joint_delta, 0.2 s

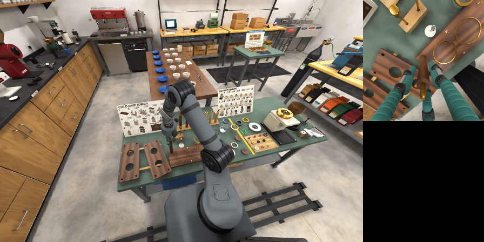R joints 16 -42 44 112 -7 28 -158, 526 114 177, 0 0 -100, -4 -100 0, 38. Torso joints 873. Base. Camera 17 150 947, 66 -16 -73, -23 -97 0

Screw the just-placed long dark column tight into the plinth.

R504498497504511495495477
